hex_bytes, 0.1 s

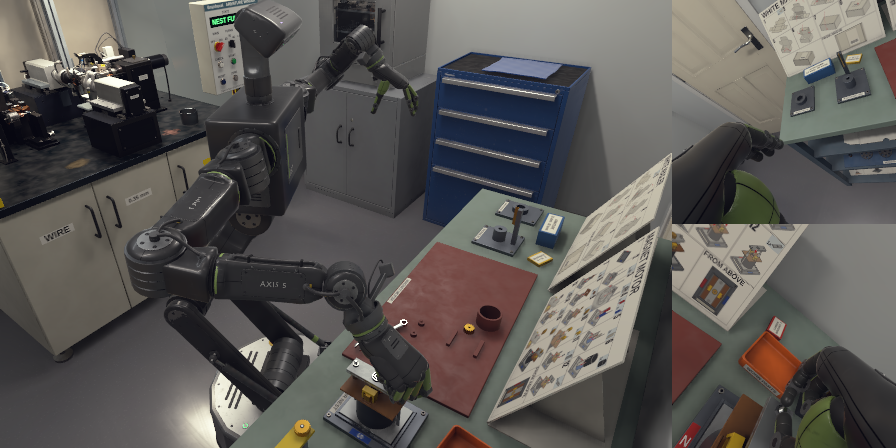R 101 664 520, -1 100 1, 82 1 -57, 0, tips 16 35 106, 19 56 108, 7 45 63, -10 42 56, -22 41 51. L 166 469 1375, 0 100 0, -99 0 15, 96, tips 15 12 123, 21 -106 124, 4 -106 125, -13 -107 122, -28 -104 102. Base. Camera 775, -1 53 85, 100 1 0

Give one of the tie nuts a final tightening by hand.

7FC7EE80880180AA61FFF8008008008008008008008008008008008008008008008048057FE800800800000800800800800800800800800800800800800800800800800800800
